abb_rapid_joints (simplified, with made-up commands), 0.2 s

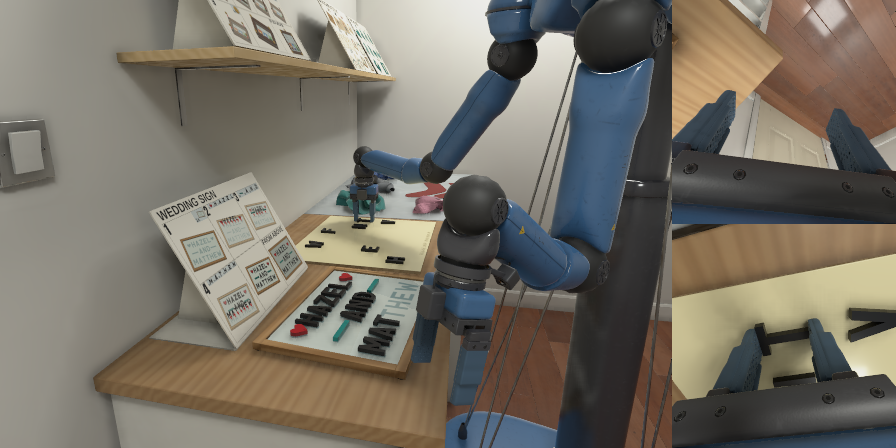R joints 51 30 67 0 -97 -124, 419 -627 23, 0 0 -100, -96 28 0, 49. L joints 37 0 124 0 -112 -19, 374 435 108, 17 12 -98, -30 95 6, 94. Torso joints 677. Base. Camera 501 944 463, 1 -96 -28, -100 -1 -2
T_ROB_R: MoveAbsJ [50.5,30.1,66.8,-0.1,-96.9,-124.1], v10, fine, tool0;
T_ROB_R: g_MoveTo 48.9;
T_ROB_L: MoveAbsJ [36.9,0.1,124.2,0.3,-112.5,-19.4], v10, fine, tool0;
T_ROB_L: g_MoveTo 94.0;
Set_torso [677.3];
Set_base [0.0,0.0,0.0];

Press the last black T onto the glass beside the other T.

T_ROB_R: MoveAbsJ [50.4,29.8,67.8,-0.1,-97.6,-124.0], v20, fine, tool0;
T_ROB_R: g_MoveTo 38.9;
Set_base [0.1,0.2,0.0];
